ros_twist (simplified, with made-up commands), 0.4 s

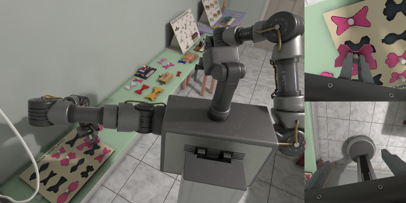R 456 11 1310, 0 0 -100, 0 -100 0, 110. L 183 605 1000, 0 -1 -100, -66 75 -1, 13. Base. Camera -476 122 1953, 73 14 -66, 19 -98 0

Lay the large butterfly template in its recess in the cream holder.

right_twist: {linear: {x: 0.000, y: 0.000, z: 0.000}, angular: {x: 0.00, y: 0.00, z: 0.00}}
right_gripper: {position: 0.110}
left_twist: {linear: {x: -0.010, y: 0.013, z: -0.048}, angular: {x: 0.02, y: 0.00, z: 0.51}}
left_gripper: {position: 0.000}
cmd_vel: {linear: {x: 0.000, y: 0.000}, angular: {z: 0.000}}
